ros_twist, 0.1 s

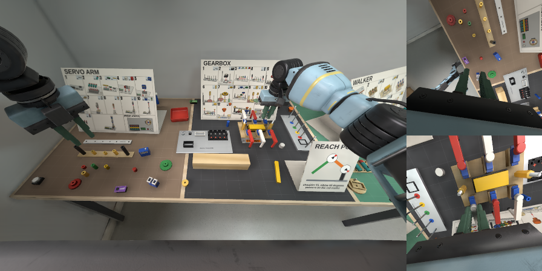R 676 -295 888, 0 0 -100, 2 100 0, 13. L 431 327 1026, 0 -1 -100, 80 -60 1, 24. Base. Head 0 49. Camera 193 0 1306, 66 0 -76, 0 -100 0

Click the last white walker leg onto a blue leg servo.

right_twist: {linear: {x: 0.001, y: 0.000, z: -0.010}, angular: {x: 0.00, y: 0.00, z: 0.00}}
right_gripper: {position: 0.007}
left_twist: {linear: {x: 0.000, y: 0.000, z: 0.000}, angular: {x: 0.00, y: 0.00, z: 0.00}}
left_gripper: {position: 0.024}
cmd_vel: {linear: {x: 0.000, y: 0.000}, angular: {z: 0.00}}
head: {pan: 0.00, tilt: 0.00}
